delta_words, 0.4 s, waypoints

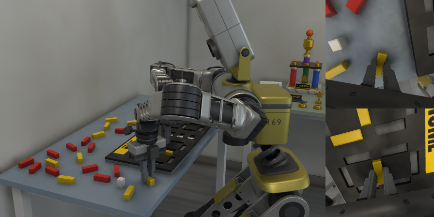R 4 557 1310, 0 100 -1, -91 0 41, 15. L -49 570 1055, 0 100 0, 82 0 57, 15. Base. Camera 592, 0 31 95, 100 0 0

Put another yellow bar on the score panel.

R up 1 tipaway 0 open 18 L up 1 close 15 B500500500
